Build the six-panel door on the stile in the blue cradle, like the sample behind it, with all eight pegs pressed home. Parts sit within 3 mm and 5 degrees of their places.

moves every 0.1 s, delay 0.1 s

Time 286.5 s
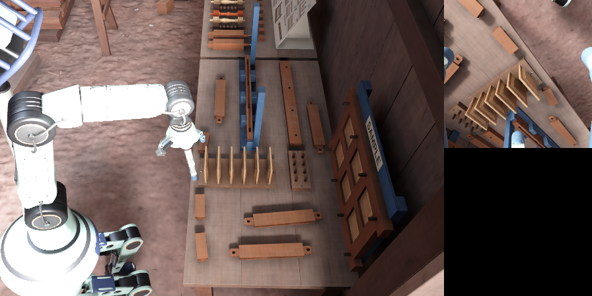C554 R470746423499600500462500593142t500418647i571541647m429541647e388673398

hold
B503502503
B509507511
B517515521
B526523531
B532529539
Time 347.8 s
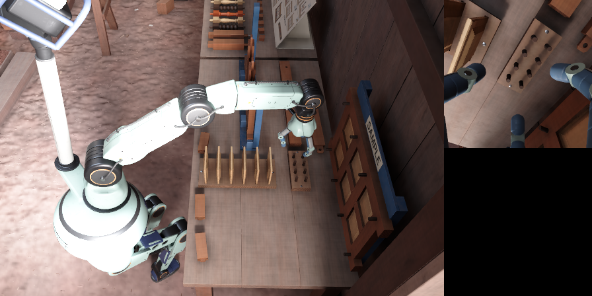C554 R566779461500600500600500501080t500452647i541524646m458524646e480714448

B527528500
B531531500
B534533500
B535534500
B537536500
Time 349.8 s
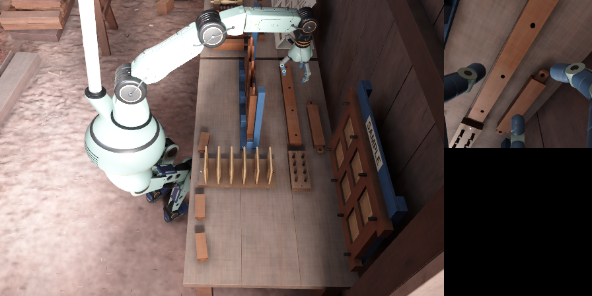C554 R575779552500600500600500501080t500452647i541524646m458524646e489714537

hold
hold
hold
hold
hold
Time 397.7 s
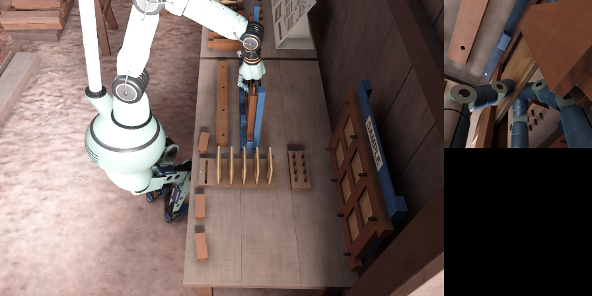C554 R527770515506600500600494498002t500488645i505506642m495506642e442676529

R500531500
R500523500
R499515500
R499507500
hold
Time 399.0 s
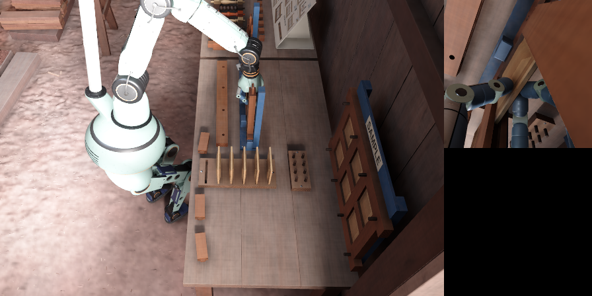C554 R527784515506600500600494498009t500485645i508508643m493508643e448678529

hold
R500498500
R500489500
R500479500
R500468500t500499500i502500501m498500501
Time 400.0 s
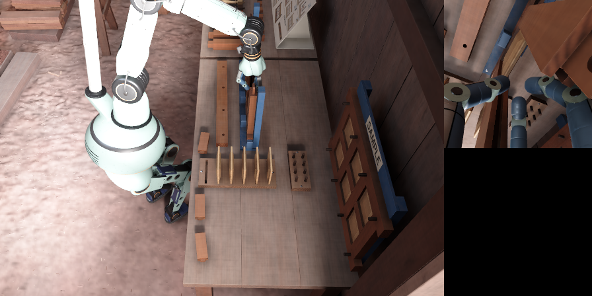C554 R527761515506600500600494498020t500481646i515509646m485509646e440675530

R501477500
R500485500
R500493500
hold
hold
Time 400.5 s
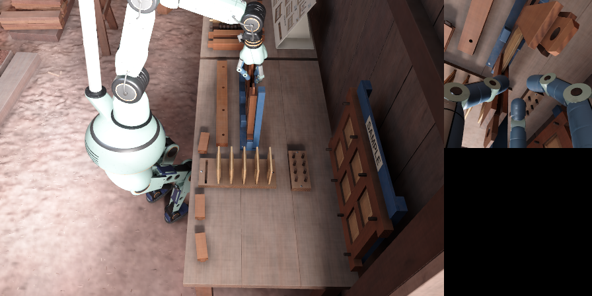C554 R527750515506600500600494498024t500480646i517510647m483510647e438675530

hold
hold
R494490503499500500500t500498500i502501500m499500500
R486481504498500499500
R477478494497500499500
R471483480496501501500
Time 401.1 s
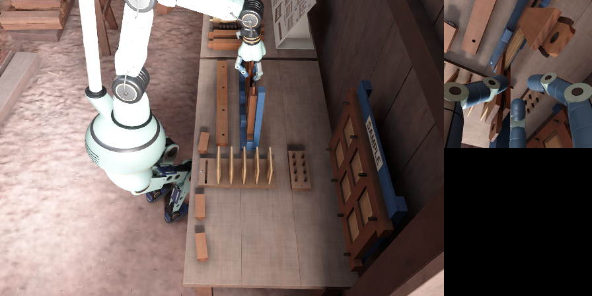C554 R525746516507600499600493498026t500479646i518511647m482510647e435674530

R475499467496502503500
R481515460497502505500
R486525458498502504500
R488529460498501502500
R488532462
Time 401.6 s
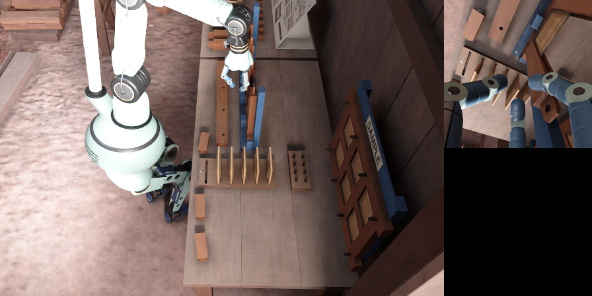C554 R513748499502600493600497496027t500478646i519511647m482510647e429673531

R489534462499500499500
R489532461499500498500
R487530460500499498500
R486525459501498499500
R484523458502498500500
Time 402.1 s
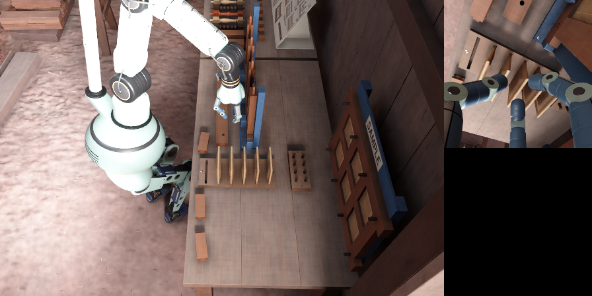C554 R506765477504600493600496496027t500478646i519511647m482510647e435674526

R483523457503498500500
R483525460504498500500
R486527471
R491528483501499500500
R496524493
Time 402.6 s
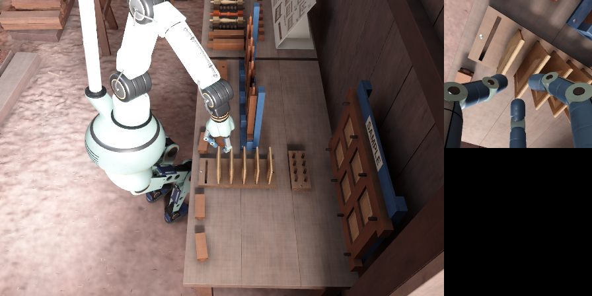C554 R498779457504600500600496499027t500478646i519511647m482510647e443676515

R500517498
R500509501
hold
hold
hold
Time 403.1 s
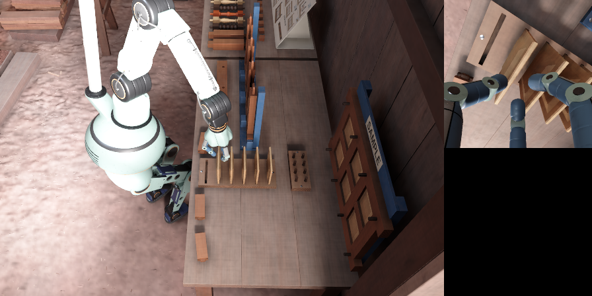C554 R497787455504600500600496500027t500478646i519511647m482510647e446678511

R500505499
R500511499500501501500
R501515499
R501516500
R500513500
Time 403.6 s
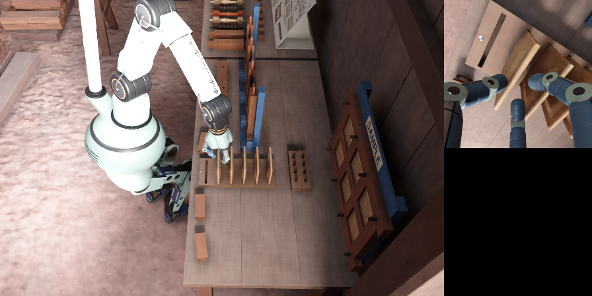C554 R497791455503600500600497499027t500478646i519511647m482510647e448679510

R499509500
hold
R500501500
Rt500505500i495497500m505497500
Ri496498499m504498499
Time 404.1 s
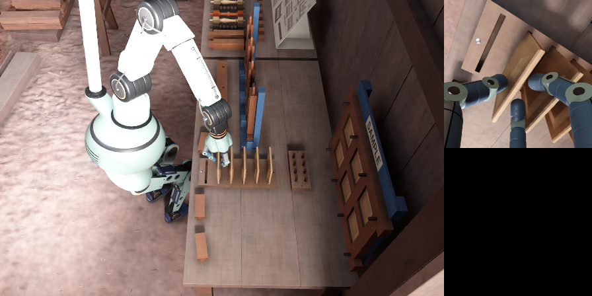C554 R497795455503600500600497499027t500478646i519511647m482510647e450680508

Rt500512495i484491492m516491492
Rt500505500i496497500m504498500
hold
Rt500496501i502500503m493503503
Rt500501500i500499500m500499500
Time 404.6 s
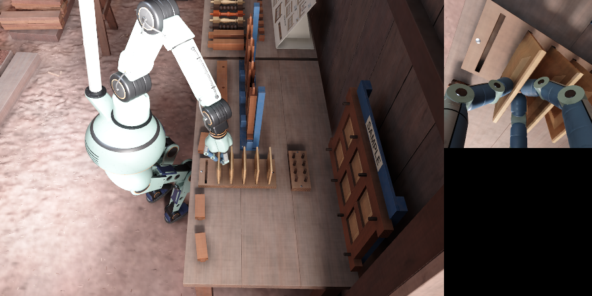C554 R497795455503600500600497499010t500485646i511507645m490507645e450680508

Rt500513493i484490490m516490490
Rt500526485i472484477m530482477
Rt500529480i468481470m533481470
Rt500528481i472482473m528482473
hold
Rt500527482
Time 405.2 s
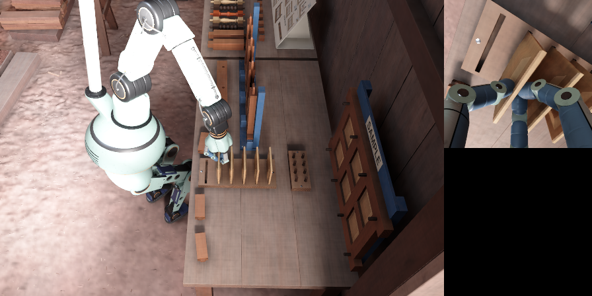C554 R497795455503600500600497499002t500488645i505505643m495505643e450680508

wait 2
R500486500
R501473502
R503464514
R507460528501500501500
R509463539501500502500
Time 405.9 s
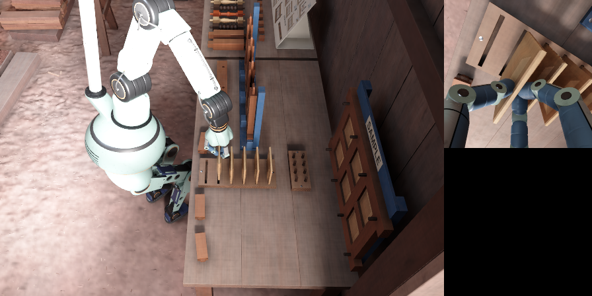C554 R497785457504600500600496499002t500488645i505505643m495505643e445677513

R510468545500500502500
R511471548
R511472547501500501500
R512472547
R514470546
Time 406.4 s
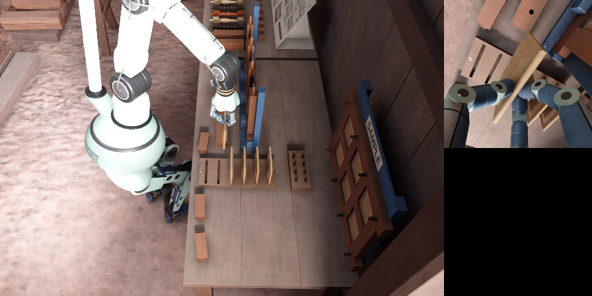C554 R503767481501600499600499499002t500488645i505505643m495505643e434673526

R514470546
R513470546
R513470547
R512470546
R511471547
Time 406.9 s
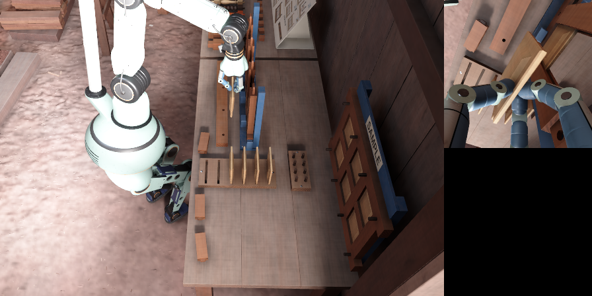C554 R509751506501600499600499499002t500488645i505505643m495505643e427672531

R510472548
R508472548
R507472548501500499500
R506471549501500498500
R507472547
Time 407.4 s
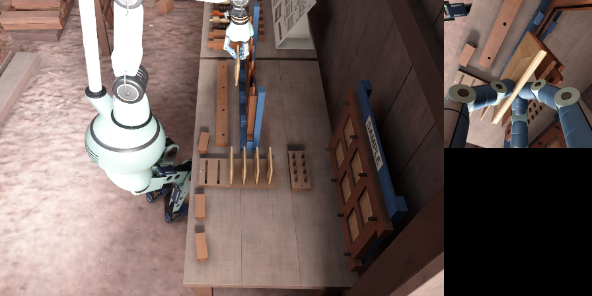C554 R514735531501600499600499499002t500488645i505505643m495505643e426672532

R513477539501500499500
R519484528501500499500
R520492515
R517497505
R509500500
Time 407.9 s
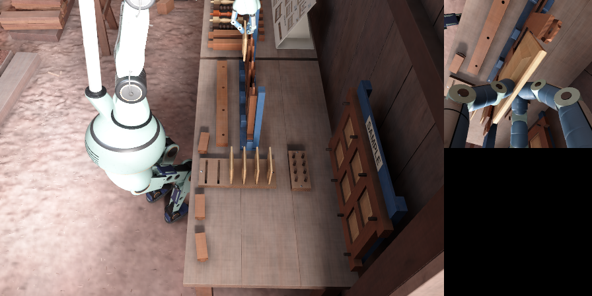C554 R521725549503600499600497499002t500488645i505505643m495505643e434674533

R503500500
R500500500
hold
R501500500
R504500500500500499500
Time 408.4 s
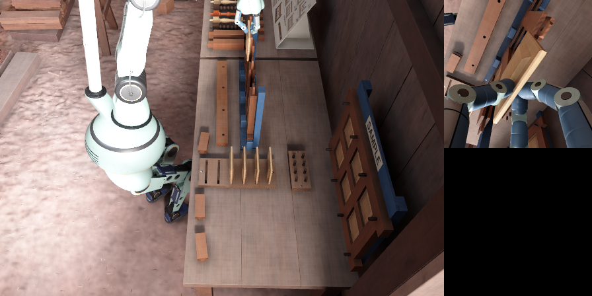C554 R524725549504600500600496499002t500488645i505505643m495505643e437675534

R508501501
R509501501500500499500
R508502500
R505502498501500500500
R502502496503500500500
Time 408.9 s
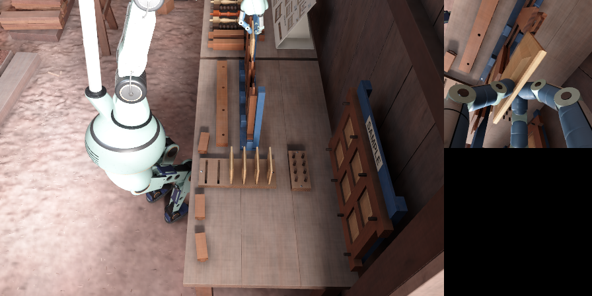C554 R528726550505600500600495499002t500488645i505505643m495505643e440676534

R500503496504500500500
R500504496503500500500
R500505497
R500505499499500500500
R500506503497500500500
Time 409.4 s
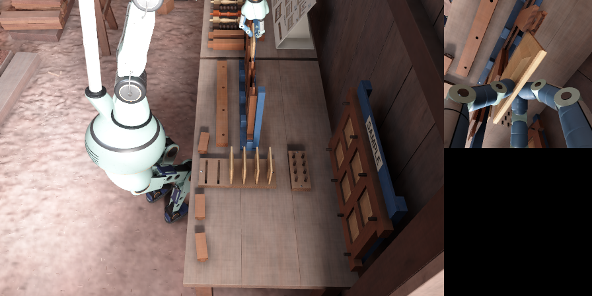C554 R528728548505600504600495499002t500488645i505505643m495505643e439676533

R500506506496500500500
R500504505497500499500
hold
R499500500500500500500
R500500500
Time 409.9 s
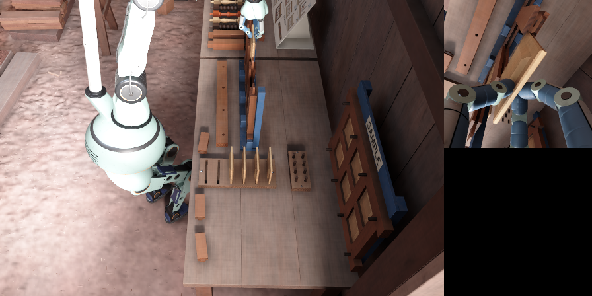C554 R528730549506600500600494499002t500488645i505505643m495505643e439676534

R500501500
R500510500
R499521500
R500532500
R500539500
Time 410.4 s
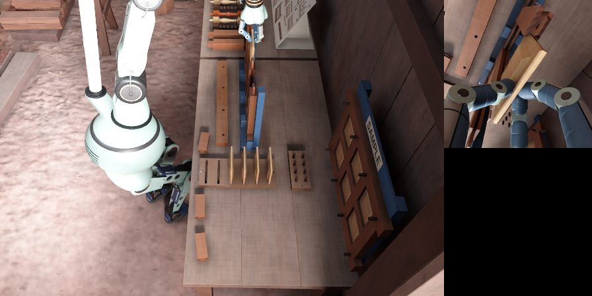C554 R528737549505600500600495499002t500488645i505505643m495505643e439676534

R500543500
R499544500
R499543500
R499542500
R499544500
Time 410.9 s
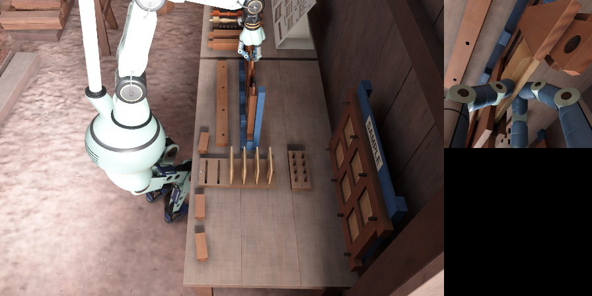C554 R528760549505600500600495499002t500488645i505505643m495505643e441676535

R499543500
R500537500500501499500
R500532499
R499522499
R499515500
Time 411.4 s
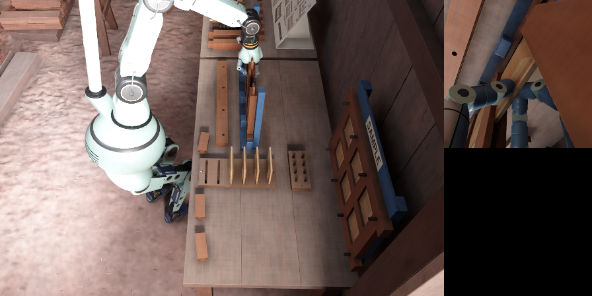C554 R527781549506600500600494498002t500488645i505505643m495505643e446679536

R499507500
hold
R500499500
hold
Rt500521487i478486481m522486481
Rt500507497i492495495m508495495
Rt500499500i501500500m499500500
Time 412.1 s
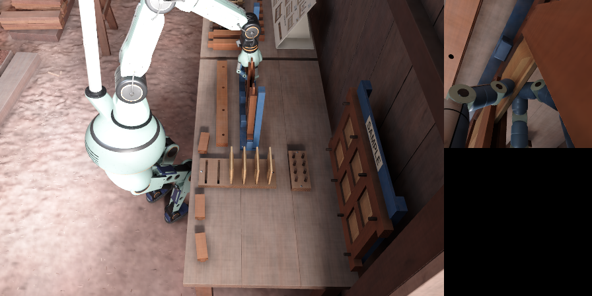C554 R527784549506600500600494498002t500488645i505505643m495505643e448679536

Rt500497500i503501500m497501500
Rt500496500i503502500m496502500
hold
Ri502501500
Rt500501500
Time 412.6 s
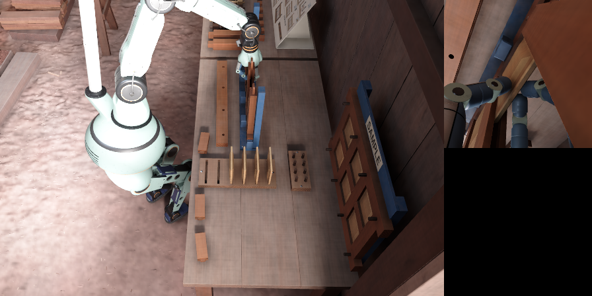C554 R527783549506600500600494498011t500483645i509508644m491508643e448679536

R500499500
R500490500
R500479500
R500468500t500499500i502501501m498501501
R500461500t500497501i505502502m495501502
R501457500i506502502m494502502
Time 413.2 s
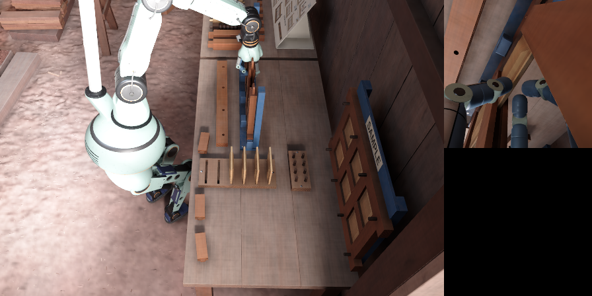C554 R527775549506600500600494498012t500484645i510508644m490508644e445678536

R501458500t500497501i506501502m494501502
R501462500
R500469500m497501501
R500477500t500499500i501501501
R500485500
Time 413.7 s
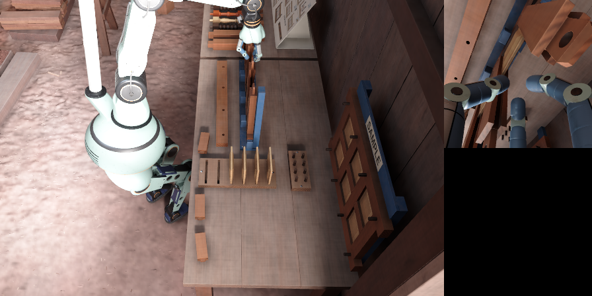C554 R528754549506600500600494498023t500480647i517510646m484510646e439676534

R500493500
hold
hold
R499488501500499500500t500498500i501500500m499501500
R496475498500498499500
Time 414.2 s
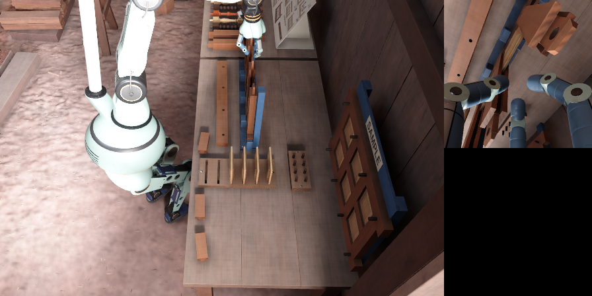C554 R528750549506600500600494498024t500480646i517510647m483510646e439676534

R489470484501498499500t500499500
R484474469501498499500m499500500
R482486457501499500500
R482500452
R483510451500500502500
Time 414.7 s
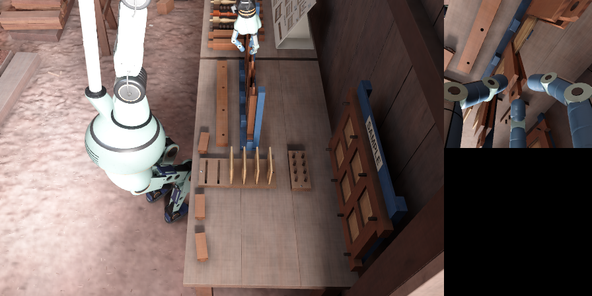C554 R522738537507600502600493501027t500478646i518510647m481511646e430673532

R484516451
R486520452499500502500
R487522452
R490524452499500502500
R493525452
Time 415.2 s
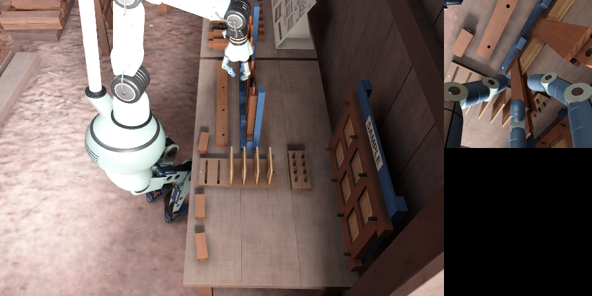C554 R513746511505600503600495501027t500478646i518510647m481511646e426672532

R495526453
R496525453498500501500
R498525453
R499526453
R499526452499501500500
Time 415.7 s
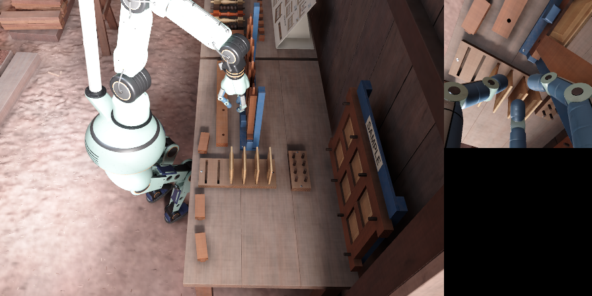C554 R510759485503600502600497502027t500478646i518510647m481511646e436674526

R498526452
R498529454498501499500
R498531458
R497532469
R498532481
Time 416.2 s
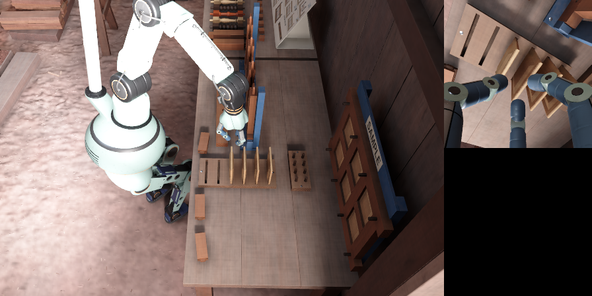C554 R509775460504600501600496500027t500478646i518510647m481511646e447678513

R499526492
R500518498
R500509500
hold
hold
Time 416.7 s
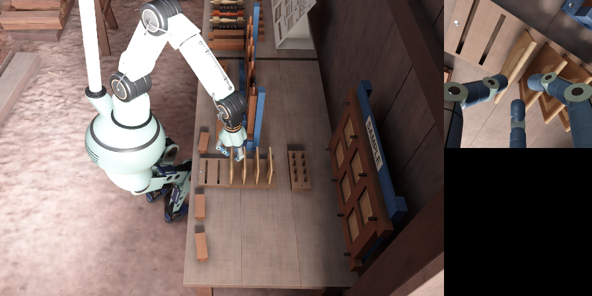C554 R509787455504600500600496500027t500478646i518510647m481511646e452681508

hold
R500506499499501500500
R500512499
R500515499
R501516499
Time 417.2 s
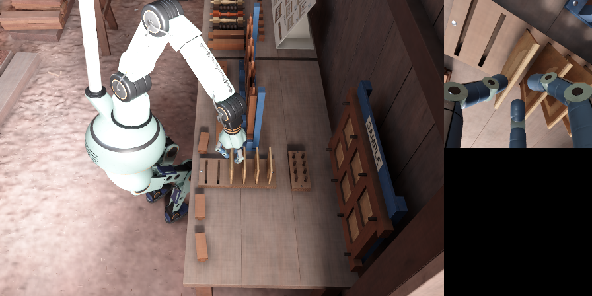C554 R509790455504600500600496499027t500478646i518510647m481511646e453681508

R500513500
R500509500
R500504501
hold
R500500500
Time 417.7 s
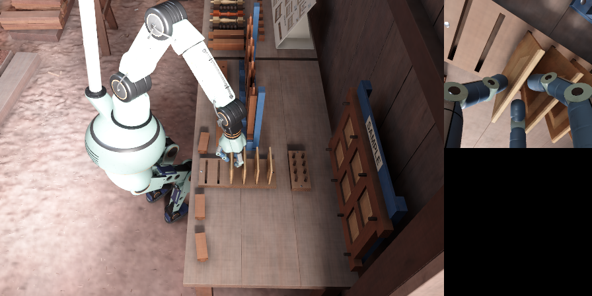C554 R509795455504600500600496499027t500478646i518510647m481511646e456683506

Rt500506500i495497500m505497500
Rt500511500m509495500
Rm509495500
Rt500505500i495497499m504498500
Rt500504498i493496497m506496497
Rt500514492i481489488m517489488
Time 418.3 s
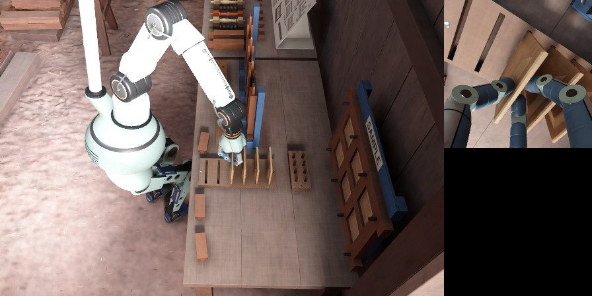C554 R509795455504600499600496500013t500487647i514508647m488508647e456683506

Rt500523485i472483478m527483478
Rt500529480i470481471m530481471
Rt500528480i473481473
Rt500529480i473481473m528481473
hold
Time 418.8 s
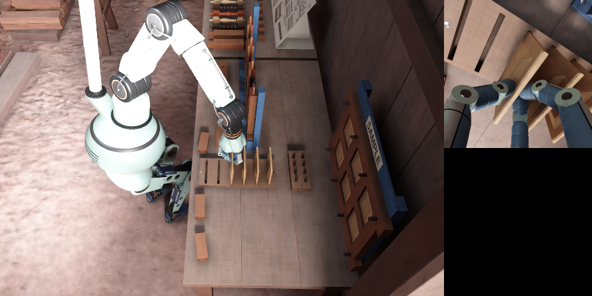C554 R509795455504600499600496500002t500489646i505506643m495506643e456683506

hold
R500487500
R500473502
R500463512502500501500
R501458523503500502500
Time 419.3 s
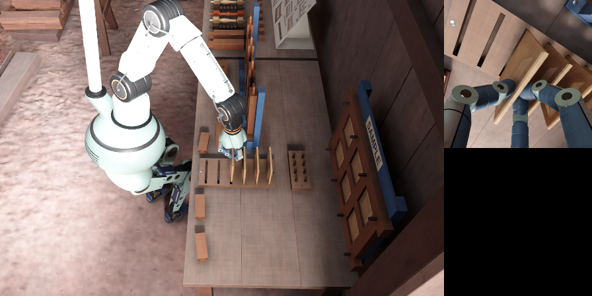C554 R509788456504600500600496499002t500489645i505506643m495506643e453681508

R502459533503499502500
R502463539503499503500
R502467541503500503500
R503469543503500503500
R503470545503499504500
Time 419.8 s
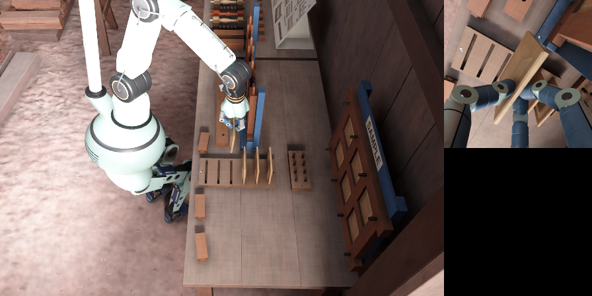C554 R510767475500600504600500500002t500489645i505506643m495506643e444676519

R504471545502499504500
R506472546501500503500
R508473547501501503500
R509474547
R509475547
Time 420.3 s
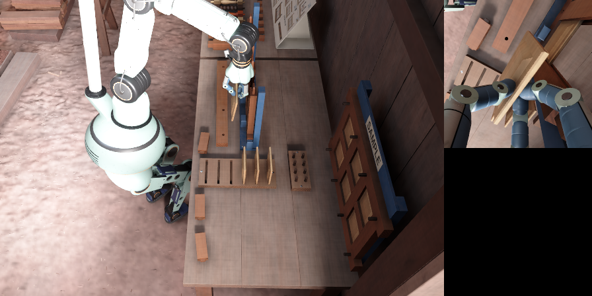C554 R512752500494600506600506500002t500489645i505507643m495507643e437674527

R507476548
R505478549501500499500
R503480550502499498500
R501481550502499497500
R500483550502499497500
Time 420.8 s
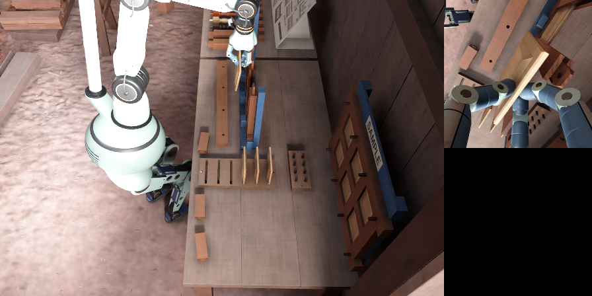C554 R515740526495600506600505501002t500489645i505507643m495507643e432673531

R500485551502499497500
R502486552501499498500
R502487553500499498500
R502488554498500498500
R502488553497501498500
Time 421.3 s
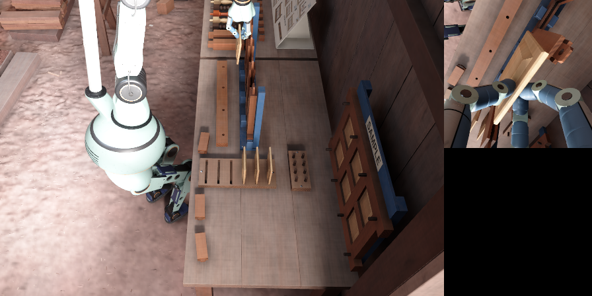C554 R515731555500600506600500503002t500489645i505507643m495507643e430673533

R503488552497501497500
R504488551498501497500
R509490543498502497500
R515493533499502497500
R517497517
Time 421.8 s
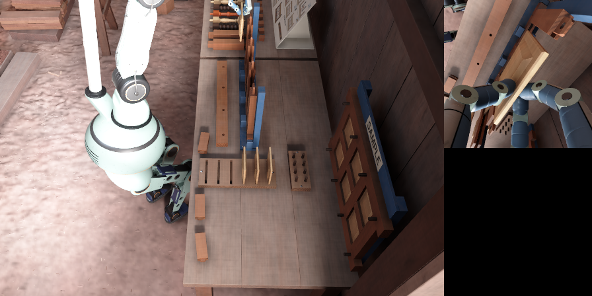C554 R519725580505600499600495500002t500489645i505507643m495506643e438676539

R515499505
R509500500500500500500
hold
hold
hold
